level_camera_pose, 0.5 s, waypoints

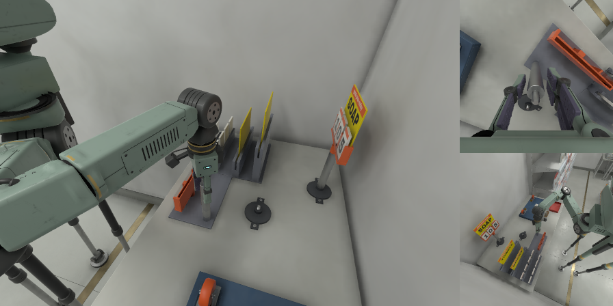R -57 441 404, 0 100 1, -34 -1 94, 40. Base. Camera 562, 1 61 79, 100 -2 0
R486610351500600501466499594040 B500500500

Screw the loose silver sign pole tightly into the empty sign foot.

R486611351500600501466499594017
